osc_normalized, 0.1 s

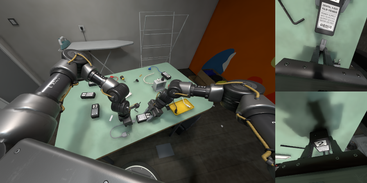R 461 33 21, -28 45 -85, -85 -52 0, 50. L 392 138 16, 9 -15 -98, -85 -52 0, 14. Base. Head 14 46. Camera 129 19 611, 67 17 -72, 24 -97 0

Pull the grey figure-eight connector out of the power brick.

[-0.001, -0.002, 0.000, 0.000, 0.000, 0.000, 0.28, -0.006, 0.002, 0.038, -0.007, 0.006, 0.000, 0.87, 0.000, 0.000, 0.000, 0.000, 0.000]
